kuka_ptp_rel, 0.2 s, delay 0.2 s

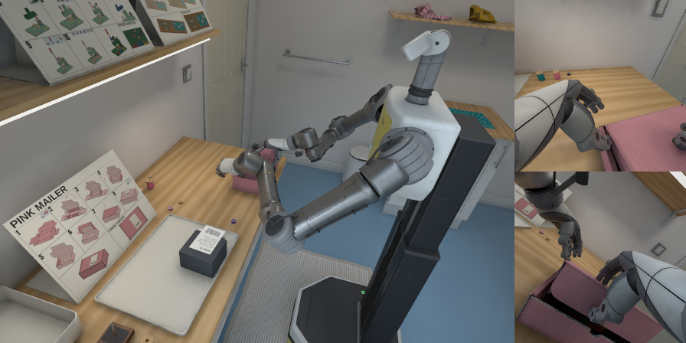R joints 23 47 -60 131 -15 -80 78, 541 -173 118, 37 0 -93, 93 0 37, 57, tips 12 13 134, 25 86 135, 7 87 135, -12 83 131. L joints 42 24 -59 98 19 -53 90, 654 -77 93, -1 -60 -80, -100 0 1, 56, tips 13 -15 134, 25 -87 136, 7 -87 135, -11 -88 131. Torso joints 820. Base. Camera 294 1006 851, 19 -81 -55, -96 -27 7

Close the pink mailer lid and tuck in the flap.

R: PTP_REL {A1 0.85, A2 0.15, A3 0.68, A4 1.01, A5 5.04, A6 -1.73, A7 -1.22}
R: GRIP(43.7)
R: SET_thumb({thumb_x 0.7, thumb_y 3.8, thumb_z -0.9})
R: SET_index({index_x -0.2, index_y -2.1, index_z 0.0})
R: SET_middle({middle_x 0.0, middle_y -1.9, middle_z -0.8})
R: SET_ring({ring_x 1.0, ring_y 1.4, ring_z 0.1})
L: PTP_REL {A1 0.00, A2 0.01, A3 0.00, A4 0.07, A5 -0.02, A6 -0.05, A7 0.02}
L: GRIP(56.8)
